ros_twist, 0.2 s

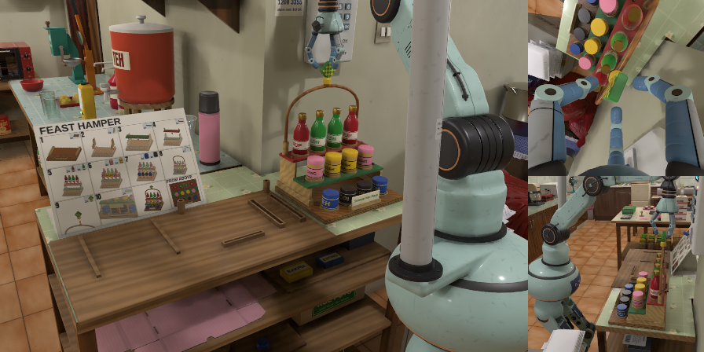R 564 -149 404, -6 -3 -100, 100 -5 -6, 52, tips 0 -35 146, 29 17 146, -29 17 146. Base. Camera -483 810 634, 75 -53 -40, -56 -82 3

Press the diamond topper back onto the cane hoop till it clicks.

twist: {linear: {x: -0.015, y: 0.002, z: 0.088}, angular: {x: 0.00, y: 0.00, z: 0.00}}
gripper: {position: 0.052}
thumb: {thumb_x: 0.000, thumb_y: 0.000, thumb_z: 0.000}
index: {index_x: 0.007, index_y: -0.001, index_z: 0.003}
middle: {middle_x: 0.000, middle_y: 0.000, middle_z: 0.000}
cmd_vel: {linear: {x: 0.000, y: 0.000}, angular: {z: 0.00}}
